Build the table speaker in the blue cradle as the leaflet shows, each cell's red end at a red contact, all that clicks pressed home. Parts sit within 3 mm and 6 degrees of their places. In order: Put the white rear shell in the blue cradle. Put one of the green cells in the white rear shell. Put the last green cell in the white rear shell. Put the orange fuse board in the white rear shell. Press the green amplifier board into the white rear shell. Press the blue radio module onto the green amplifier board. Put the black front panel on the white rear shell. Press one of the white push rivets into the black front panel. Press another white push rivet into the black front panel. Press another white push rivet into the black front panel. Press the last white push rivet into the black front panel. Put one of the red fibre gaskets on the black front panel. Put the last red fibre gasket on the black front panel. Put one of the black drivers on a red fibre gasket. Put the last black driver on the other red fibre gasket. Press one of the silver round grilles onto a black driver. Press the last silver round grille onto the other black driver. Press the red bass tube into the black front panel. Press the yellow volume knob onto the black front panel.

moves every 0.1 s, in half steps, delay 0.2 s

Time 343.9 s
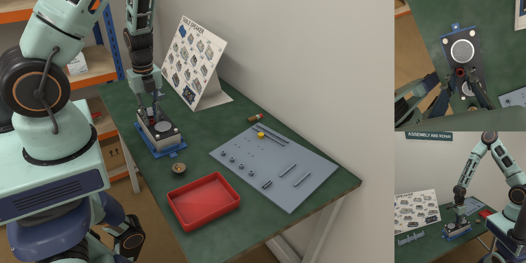C538 R455637446500600500588500548023e474493403

R500506500
hold
hold
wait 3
R500502500500500500510
R500502500500500500508
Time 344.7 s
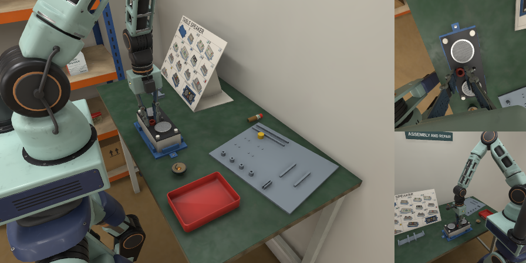C538 R455638446500600500588500548023e473494403

hold
R500502500
R502492500
R506476501500502500500
R530468499500512500500
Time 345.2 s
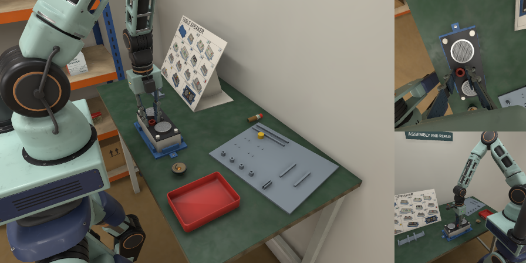C538 R455637446500600500588500548031e473493403

R568470496500528500500e523492449
R599480494500538502500
R616492491500544502500
R623500492500548500500
R625502493500550498500
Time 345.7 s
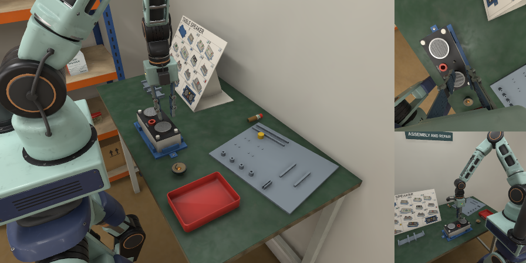C538 R475631445500600500597500523031e479492390

R627506493500550498500
R625508493500548498500
R624512491500548498500e538536485
R624514491502548498500e540542487
R627516493502550498500e537546493
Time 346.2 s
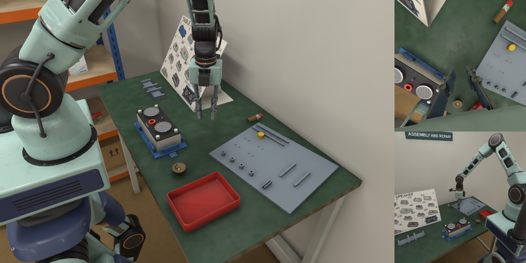C538 R509632443500600500597500476031e489500384

R627518493500550498500
R617522493500546498500
R611526494500542498500
R590528494500534498500
R558528497502524498500
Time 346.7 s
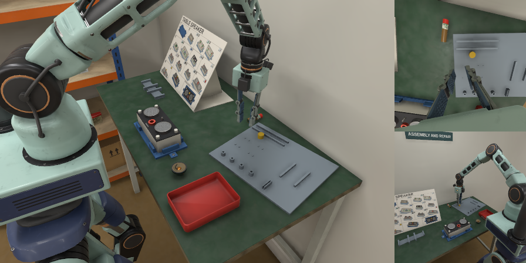C538 R542638440499600500577500436031e500515385

R529520501501512496500
hold
R500502500500500498500
hold
R500500500
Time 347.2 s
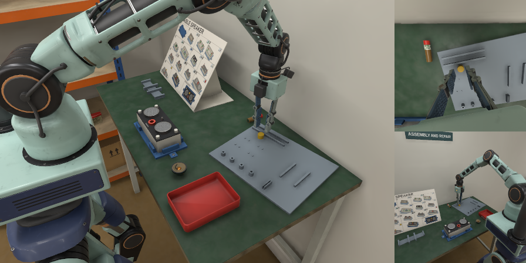C538 R551642440501600500569499427031e502521386

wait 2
R498518498500500500503
R497534496
R498536498
R500528500
R500516500
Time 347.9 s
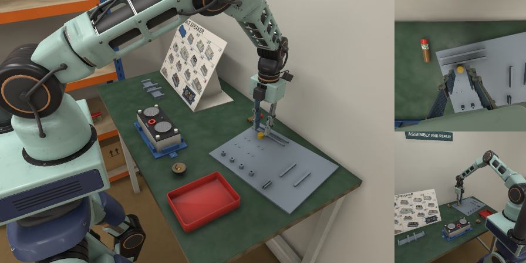C538 R550647439501600500569499427034e503524387

hold
hold
hold
R500500500500500502466
hold
hold
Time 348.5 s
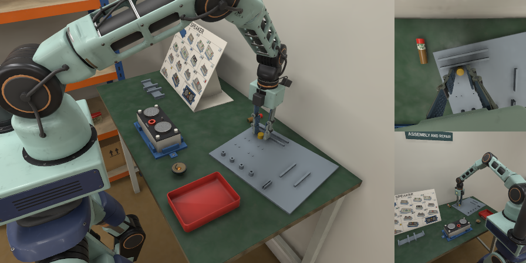C538 R550650439501600500569499428034e504526388

hold
hold
hold
hold
hold
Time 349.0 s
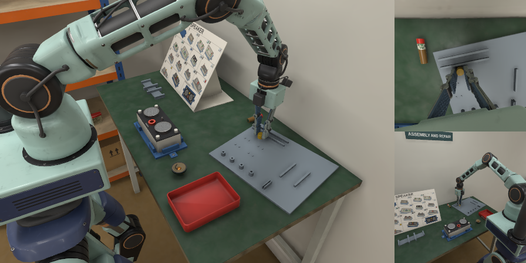C538 R550650439500600500569500428021e504526387

R496486501
R492464501
R469444506e481450487
R432436508e468428490
R403438512e455416496
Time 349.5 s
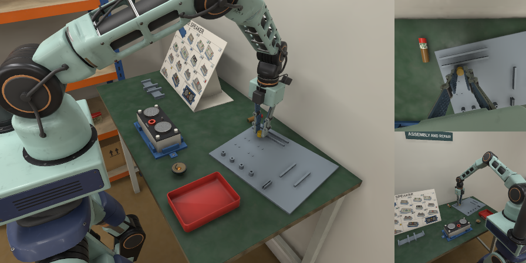C538 R549644439500600500569500427020e502520386

R389450514e452424503
R381462516e449432509
R379470516e448440514
R379476514e448448516
R379480514e448454518
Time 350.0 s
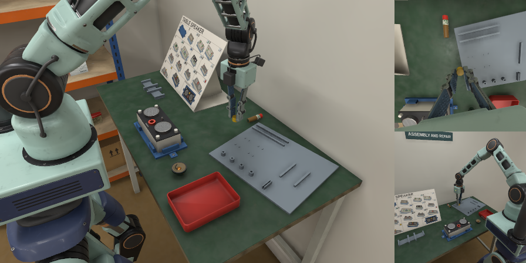C538 R521631443501600500569500427020e487499387

R375484517e447458522
R377486516e445464524
R375490517e446470526
R377494515e448476528
R392500512e456484528
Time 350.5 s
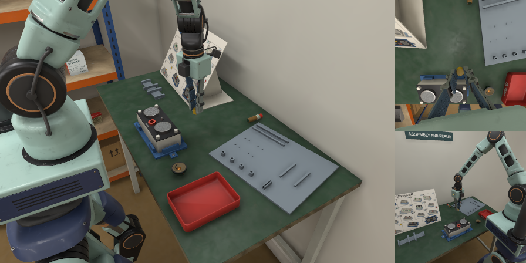C538 R487626448501600500569499427020e472487394

R410506510
R443514509
R474522505
R494520501
R500510500
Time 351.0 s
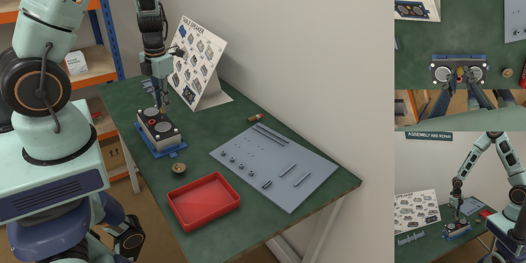C538 R464627451501600500569500428020e464486401

hold
R500500500
hold
hold
R500506500
R500514502
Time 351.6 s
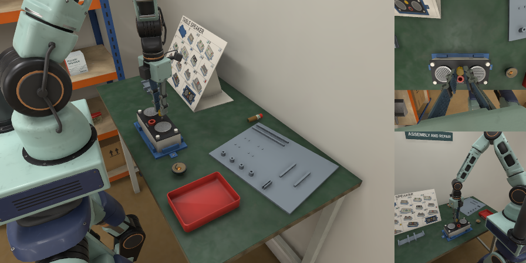C538 R463630451500600500569500427020e464486402

R500520502
R500520500
R500512500
R500504500
hold
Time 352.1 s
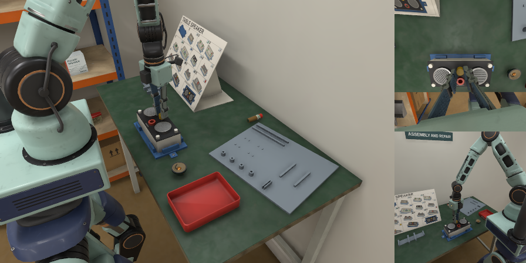C538 R463634451500600500569500427020e465489405

hold
R500510500
R500522500
R500524500
R500526500
R500528500500500500500
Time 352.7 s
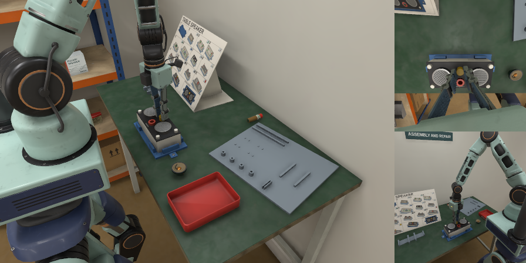C538 R463635451501600500569500428020e465490407

hold
hold
R500514500
R500502500
R500496500
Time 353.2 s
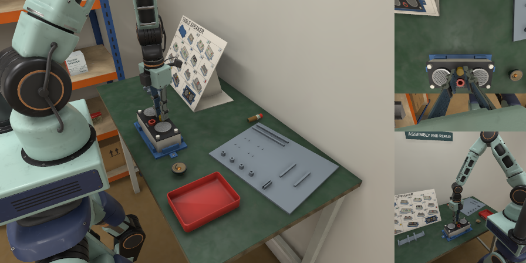C538 R463635451501600500569500428020e465490407

R500492500
hold
hold
hold
hold
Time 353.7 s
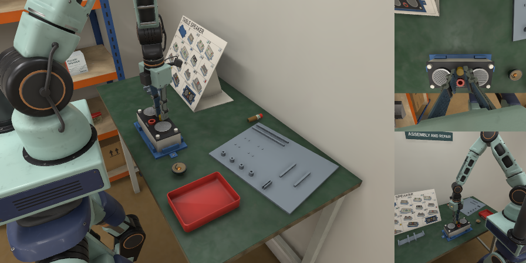C538 R463635451501600500569500428020e464489406

hold
R500500502
R500506502
hold
hold
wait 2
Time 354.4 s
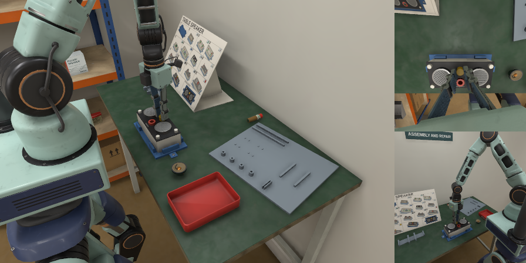C538 R463635451501600500569500428020e465489407

hold
R502502500500500500510
R502502500500500500507
hold
R500502500
R498492500
R500478500
R500476498
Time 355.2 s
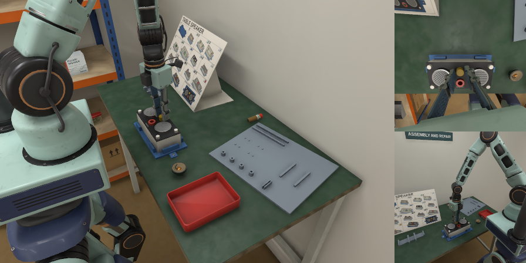C538 R463635451501600500569500428028e464489406

R500488498
hold
hold
hold
R500478498500500500540
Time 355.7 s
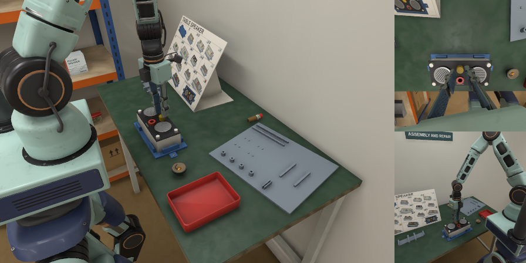C538 R463632451501600500569500428028e464487404

R497454494500500500540
R490430481500500500540
R484416470500500500540e464450425
R483418462500500500540
R480430459498500500540
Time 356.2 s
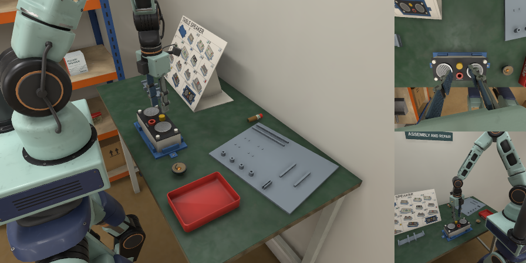C538 R462620448501600500569500428061e458479392

R482456469498500500540
R488478478498500500540
R496494489498500502527
R499498496
hold
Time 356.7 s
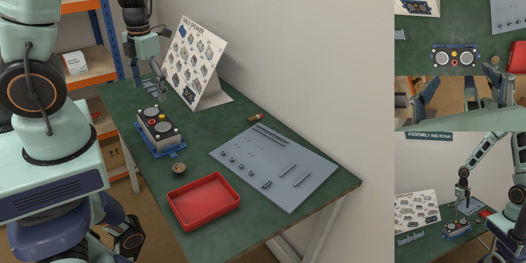C538 R458607440501600500569499428132e448472381

R500500500500500500500
hold
hold
hold
hold
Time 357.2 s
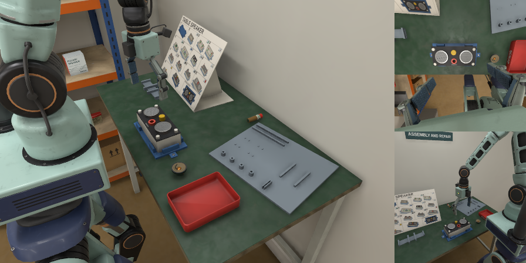C538 R458607440500600500569500428138e448472381

hold
hold
hold
hold
hold
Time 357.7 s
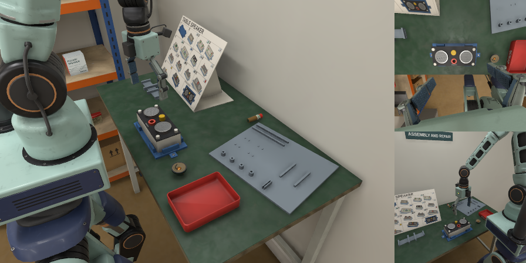C538 R458607440500600500569500428138e448472381

done
